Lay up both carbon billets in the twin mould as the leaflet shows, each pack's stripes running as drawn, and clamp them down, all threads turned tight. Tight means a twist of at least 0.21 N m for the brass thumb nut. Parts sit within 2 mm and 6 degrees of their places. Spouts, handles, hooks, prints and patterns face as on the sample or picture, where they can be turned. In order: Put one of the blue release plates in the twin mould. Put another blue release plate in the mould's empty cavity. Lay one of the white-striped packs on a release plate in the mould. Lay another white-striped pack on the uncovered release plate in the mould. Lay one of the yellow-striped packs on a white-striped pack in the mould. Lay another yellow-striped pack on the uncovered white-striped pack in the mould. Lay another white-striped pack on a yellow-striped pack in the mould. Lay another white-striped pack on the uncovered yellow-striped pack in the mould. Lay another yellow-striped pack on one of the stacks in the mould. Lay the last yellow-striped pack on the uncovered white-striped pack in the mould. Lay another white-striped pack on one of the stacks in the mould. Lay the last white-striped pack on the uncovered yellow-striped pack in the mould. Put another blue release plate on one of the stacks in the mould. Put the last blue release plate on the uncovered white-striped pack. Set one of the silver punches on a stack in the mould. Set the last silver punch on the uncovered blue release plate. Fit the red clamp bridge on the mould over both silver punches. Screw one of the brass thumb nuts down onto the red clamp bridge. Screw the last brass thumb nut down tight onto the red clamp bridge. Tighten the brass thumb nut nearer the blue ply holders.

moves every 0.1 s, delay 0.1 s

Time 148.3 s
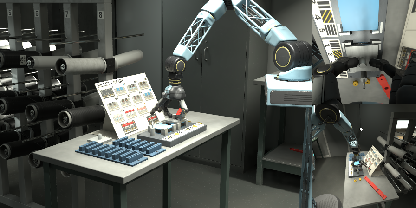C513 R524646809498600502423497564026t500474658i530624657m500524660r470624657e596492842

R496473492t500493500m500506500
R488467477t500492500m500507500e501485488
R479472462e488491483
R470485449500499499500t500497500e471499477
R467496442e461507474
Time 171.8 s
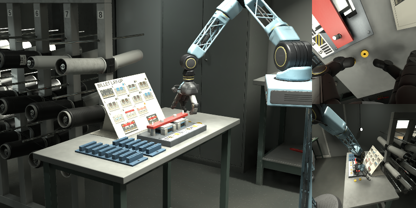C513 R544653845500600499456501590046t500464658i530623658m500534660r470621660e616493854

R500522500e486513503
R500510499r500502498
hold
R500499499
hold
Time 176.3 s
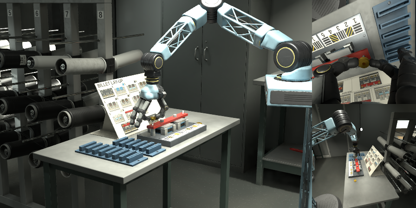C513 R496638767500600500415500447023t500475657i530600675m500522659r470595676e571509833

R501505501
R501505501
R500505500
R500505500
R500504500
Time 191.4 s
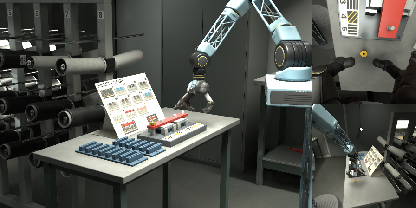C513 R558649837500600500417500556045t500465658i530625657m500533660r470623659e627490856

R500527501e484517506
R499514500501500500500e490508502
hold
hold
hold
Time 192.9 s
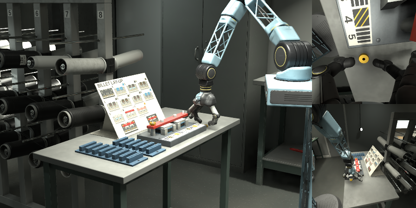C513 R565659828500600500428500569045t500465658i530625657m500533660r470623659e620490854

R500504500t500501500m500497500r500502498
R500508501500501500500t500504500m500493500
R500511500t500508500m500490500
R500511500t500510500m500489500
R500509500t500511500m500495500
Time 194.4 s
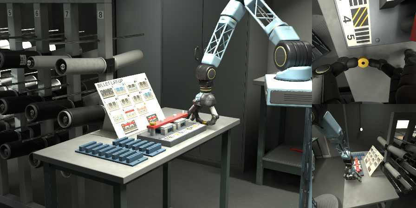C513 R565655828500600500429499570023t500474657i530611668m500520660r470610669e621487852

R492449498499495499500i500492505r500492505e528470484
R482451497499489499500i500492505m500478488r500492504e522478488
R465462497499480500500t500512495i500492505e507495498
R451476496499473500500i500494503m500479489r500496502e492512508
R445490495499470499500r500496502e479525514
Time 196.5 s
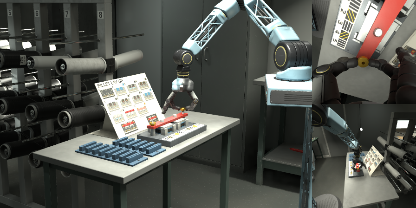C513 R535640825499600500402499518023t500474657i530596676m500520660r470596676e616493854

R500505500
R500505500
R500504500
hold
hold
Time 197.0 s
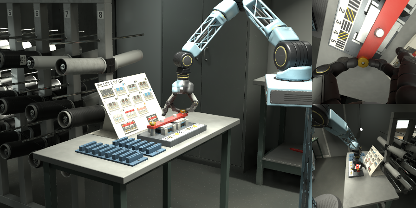C513 R535643825499600500402499518023t500474657i530596676m500520660r470596676e615494855

R500500499500508500500t500509496i500499500m500484492r500499500e498499498
R500500499500516500500t500503499i500499500m500494498
R500500499500519500500t500499500i500501500m500499500r500501500e495495494
R500500499500519500500i500501500m500500499r500501500
R500500499500519500500m500500499e495495494
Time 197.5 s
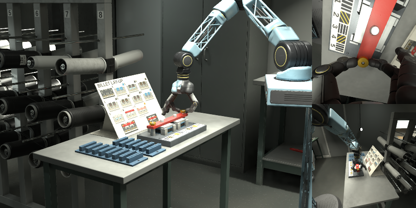C513 R535643825499600500408499538026t500472657i530596676m500521660r470596676e614492853

R500500500500518499500t500499500m500500499
R496500503500511500500t500497500m500502500
R490500504500504500500t500496500m500502500
R482500496e488507499
R479500486t500500499e483506496
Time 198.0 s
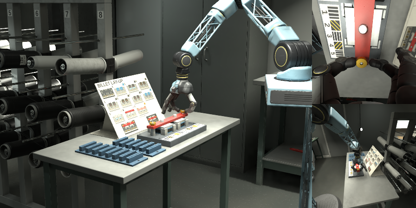C513 R533643826500600499418500557035t500466658i530596676m500524660r470596676e611492851

R499500479t500504498e491496492
R525500478i500502499r500502499e504486491
R530499497t500503500i500515492m500502500r500515492e515488498
R519499518t500504501i500517490r500520488e519496507
R518501528t500503501i500514491r500519488e523499510
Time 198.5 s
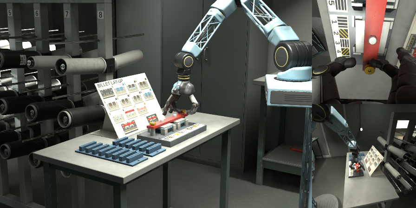C513 R536642819499600500417499556037t500469657i530605672m500529661r470605672e612488849

R524501528i500510493e524499510
R503500524i500508494m500491498e512507510
R475500521m500493498r500502498e495515509
R470501504i500504496m500498499r500503497e484512502
R481500483m500501500r500505496e481503494
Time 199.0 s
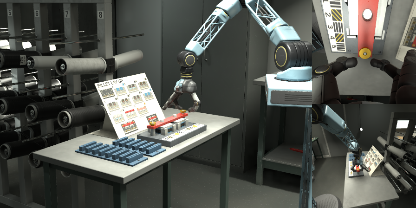C513 R535643832500600499417501556032t500470658i530617664m500525659r470619662e615492853

R481498472i500508493e478501490
R475500472t500505499i500509492e475502489
R496501476t500508498i500508493e487494489
R525500479i500505496e503485491
R531498497t500502499e515488498
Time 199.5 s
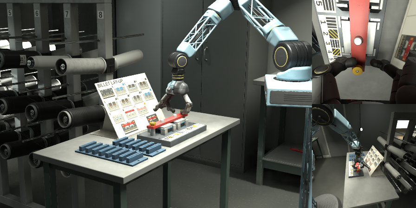C513 R531643819500600500417500556032t500471658i530623659m500526660r470624658e609489848

R519499518i500501499r500501499e519496506
R517501528t500499500e522500510
R523501527m500494498e523499510
R503500524m500491498e511507510
R475500521m500493498e495515509
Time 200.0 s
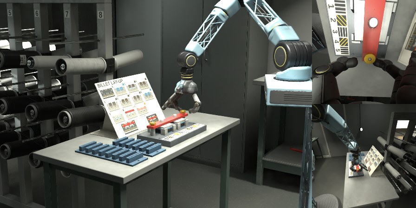C513 R541642829499600500417500556033t500472658i530625657m500527660r470624657e618489852

R470501503m500498500e484512501
R481500482m500501500e481503493
R481498472e478501490
R475500473t500505499e475502490
R496501476t500508498e487494489
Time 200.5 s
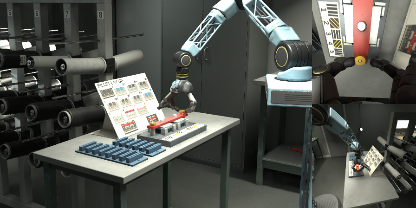C513 R531643824499600499417500556037t500466660i530625657m500526660r470625657e609492850

R525500479t500507498e503485491
R531498496t500502499e515488498
R519499518t500499500e520496507
R517502528m500499500e522500510
R523501527m500494499e523499509
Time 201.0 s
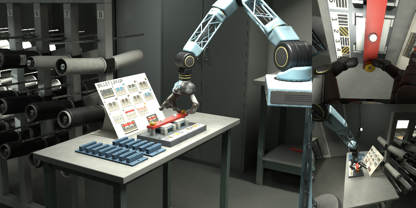C513 R537642822499600500417499556038t500472658i530625657m500533661r470625657e614488850

R503500524m500491498e511506509
R475500521m500493498e495515509
R470501504m500498499e484512502
R481500482m500501500e481503494
R481498472e478500490
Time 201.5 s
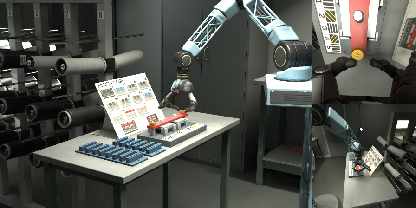C513 R535643831500600499417501556034t500468658i530625657m500525660r470625657e614492853

R475500472t500505499e475502489
R496501476t500508498e487494489
R525500477t500507498e502485490
R527498484t500502499e507486493
R511499493e503495498
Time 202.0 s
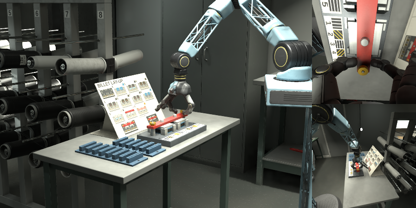C513 R536643817499600500417500556031t500472658i530625657m500526660r470625657e609488847

Rt500499500e501500501
hold
R501500501
R503500513
R508501525e516502509
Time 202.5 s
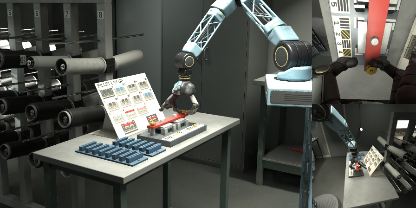C513 R537643818499600499417500556032t500472658i530625657m500527660r470625657e610488848

R518500529e522500510
R523501527m500494499e524498509
R502500524m500490498e511506509
R475499521e495514508
R471500504m500499499e484511501
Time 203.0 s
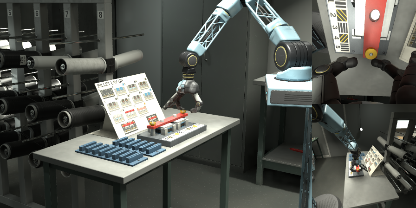C513 R539642830499600499417500556032t500472657i530625657m500526660r470625657e617491853

R482501482m500501500e480503493
R481499471e477501490
R475500472e475502490
R495501476t500507498e487494489
R526500479t500507498e503485490
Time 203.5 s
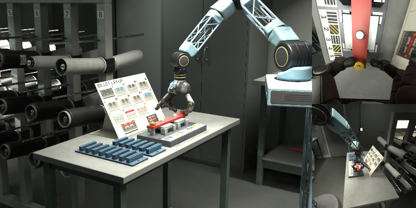C513 R528643822500600500417500556034t500469659i530625657m500526660r470625657e607491849

R531499496t500502499e514488498
R519500518e519496507
R517502528t500499500e522500510
R523501527m500494498e524499510
R502499523m500491498e511506509
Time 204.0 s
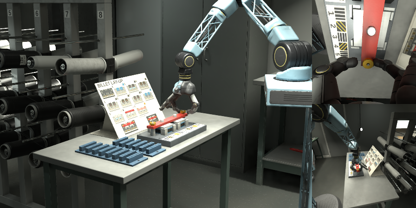C513 R540643826500600500417500556038t500472657i530625657m500533662r470625657e617488851

R475499521e495514508
R470501504m500499500e485512502
R482501483e481504494
R481499472e477501490
R475500472m500501500e474502489
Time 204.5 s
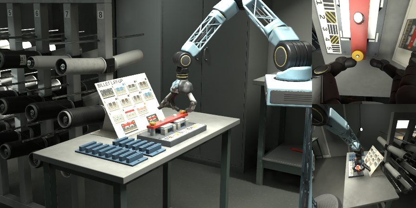C513 R534643828500600499417500556036t500466659i530625657m500526660r470625657e611492852

R495500475t500508498e486494489
R525500479t500507498e503486491
R531499497t500502500e514488498
R519500518e519497507
R517501528t500499500e522499510
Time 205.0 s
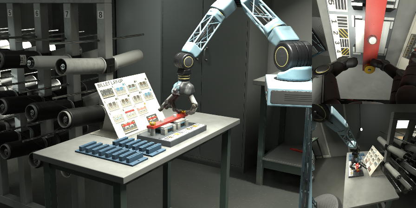C513 R537643819499600500417499556035t500472658i530625657m500530661r470625657e612488849

R523501526m500493498e523499509
R502500523m500491498e511506509
R475500521m500494498e495515509
R472501504m500499500e486511502
R485500481m500501500e482502493
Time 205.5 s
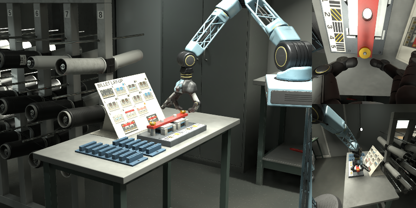C513 R535643832500600499417500556031t500471658i530625657m500525660r470625657e615492853

R485498470e479499489
R478500472e476501489
R494501478t500505499e487496490
R518500483e501489492
R524498499t500501500e512490499
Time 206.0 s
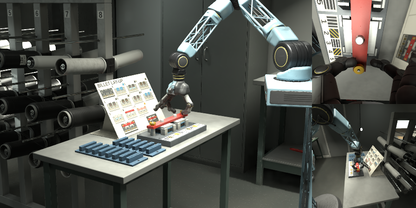C513 R533643819500600500417500556032t500471658i530625657m500526660r470625657e608489848

R517500517e517497507
R517501526e521500510
R521501525e522499509
R504499521m500494499e512505508
R481500518e498511507
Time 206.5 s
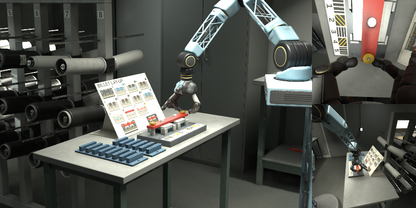C513 R542643828500600500417500556033t500471658i530625657m500528660r470625657e617489852

R476501502m500499500e487509501
R484500482e482502494
R483498473m500501500e478500490
R477500474e477502490
R494501478t500505498e487496491
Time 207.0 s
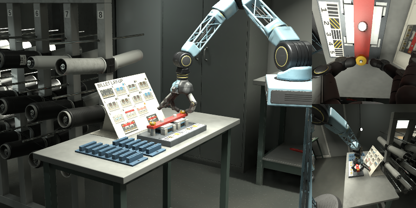C513 R532643824500600499417500556036t500467659i530625657m500526660r470625657e609492850

R518500480e500489492
R520498486e504489494
R508500494t500500501e502496498
Rt500499500e501500500
hold
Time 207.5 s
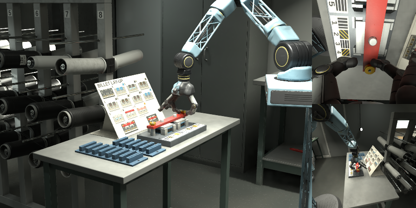C513 R535643817499600500417500556032t500472658i530625657m500527660r470625657e608488847

R501499502
R504500512
R508500523e515502509
R516500526e521500510
R521501525m500496499e522498509
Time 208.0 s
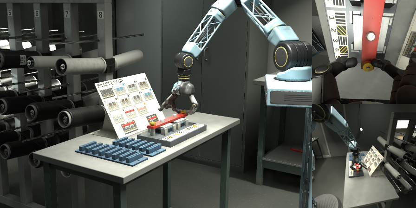C513 R537643823499600500417500556037t500471658i530625657m500531661r470625657e614489850

R504500521e511504508
R482499518e498511507
R477501501e487509501
R484501482t500501500e482502494
R483499473e478500490
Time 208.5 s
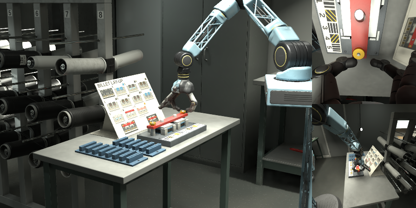C513 R535644830500600499417501556034t500469658i530625657m500526660r470625657e613491852

R477499473e476501489
R493500477t500506499e487496490
R517500482t500505499e501489492
R523499500t500501500e512491500
R513499518e515499507
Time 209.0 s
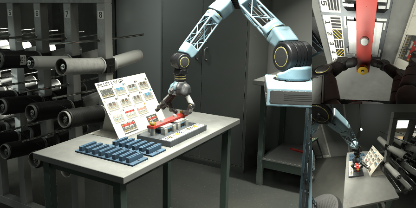C513 R535643819499600500417500556031t500472658i530625657m500526660r470625657e610489848

R502501520e511504508
R499501512e504505505
R497499503e500503502
Re499501500
hold
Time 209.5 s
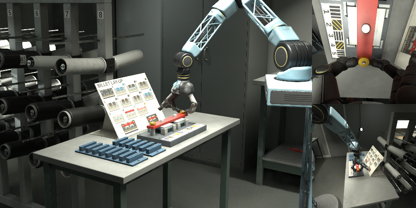C513 R535643825500600500417500556032t500471658i530625657m500526660r470625657e612490851

hold
R500499500m500498500
R500498500m500495500
R500498500500501500500m500492500
R500499500500503500500
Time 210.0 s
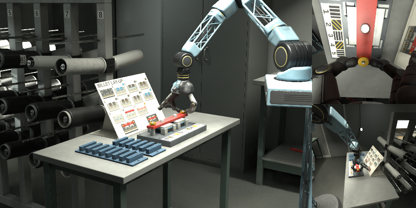C513 R535643825500600500417500556029t500471658i530625657m500523660r470625657e612489850

R500500500500506500500t500506498i500498502m500492496r500497502
R501500500500510500500t500512494i500494505m500484490r500494505
R501499499500517500500t500517492i500493506m500478486r500493506e496494494
R501499500501524500500t500515493i500492506r500492506
R500499500501527500500t500516493i500492506m500476487r500492506e494492491
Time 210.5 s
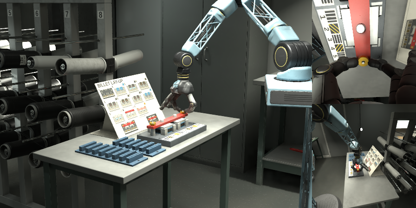C513 R535643825500600500431500572022t500475657i530619662m500520659r470618662e610487847

R500500500500526500500i500492506r500492506
R500500500500526501500i500492505r500492505
R500500500500527501500i500492505r500492505
R500500500500527500500i500492505r500492505e493492489
R500500500500526500500i500492505m500475486r500492505
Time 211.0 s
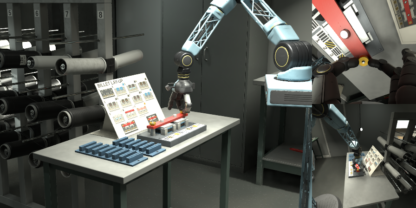C513 R536642825499600500473500596022t500476657i530606671m500520660r470606671e607483842

R500500500500526500500e492493489
R500501500501525500500
R500501500500516500500
hold
R499501500500501500500
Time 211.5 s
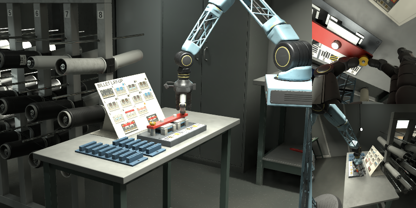C513 R536642825499600499511501599022t500475658i530600675m500520660r470599675e605480838

hold
R500500500500500500500
hold
hold
hold
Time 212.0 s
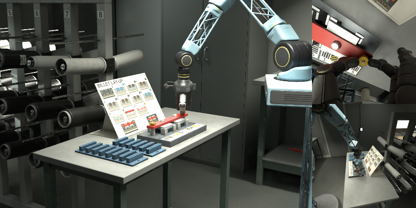C513 R536642825499600499510501599021t500475658i530600675m500520660r470599675e605480838

Rt500513493m500479488
Rt500506498m500490496
R499501500t500499500m500499500
Rm500501500
Rt500499500
Rt500499500m500501500
Rt500497500m500502500
R500500500501500500500t500493501i500506497m500507500r500506497
R500500500t500492501i500514491m500508500r500514491
Rt500496500i500517488m500505500r500514491
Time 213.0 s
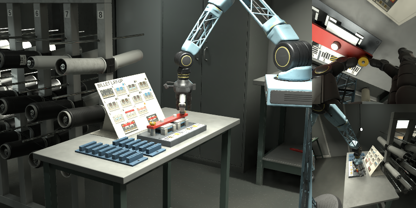C513 R535642825499600500511500599036t500469658i530606671m500528660r470605672e604479837

Rt500500499i500515489r500513491
Rt500501500i500512491r500513490
Rt500501500i500507494r500510492
R497492496500497500500i500504496
R493483490500491500500r500503497
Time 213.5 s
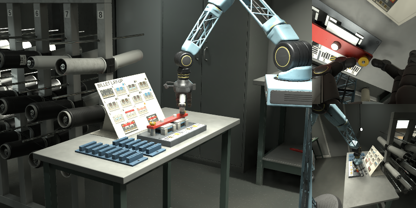C513 R535641825499600500509500600038t500468658i530623659m500529660r470623658e604479837

R484482476500479500500e500499498
R475490461500466499500i500501499r500501499e488509501
R467497452500457499500r500504497e476517501
R464500448499453499500e471521500
R464500446499453500500r500502498e468524499
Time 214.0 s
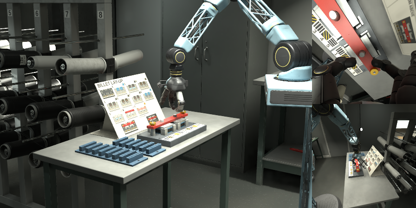C513 R522636805500600500449500586038t500468658i530624657m500529660r470624657e597484836

R463500446499453500500e467526498
R463500446500452500500e465528495
R464500446500452500500e464529492
R466502449499455500500e465529490
R468505454499459500500e466529488
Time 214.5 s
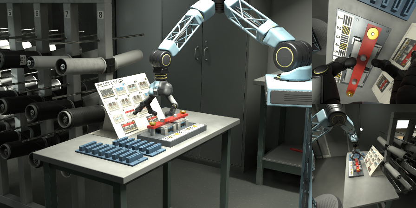C513 R503636777501600500401501517038t500468658i530624657m500529660r470625656e578499833

R477512467500470501500e473525490
R487517481500483501500e481520494
R495514493
R499506499499499501500
hold
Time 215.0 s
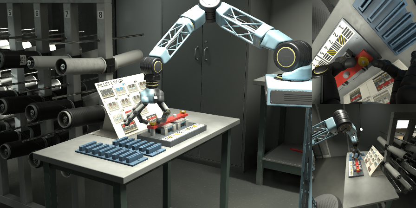C513 R496643767500600499401500487038t500468658i530624657m500529660r470625657e569508830

R501499500500500500500
hold
hold
R501500501t500501500m500499500
Rt500505500m500495500
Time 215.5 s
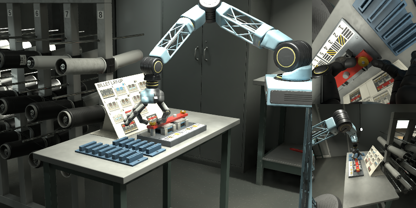C513 R496642767500600499401500486038t500468658i530624657m500529660r470625657e569508830

R500500501500500501500t500508500m500492500
Rt500510500m500490500
R500500501500501500500t500510500m500489500
R500500500500503500500t500499499i500499501m500496498r500498501
R499500500500507500500t500504496i500496504m500487492r500494505
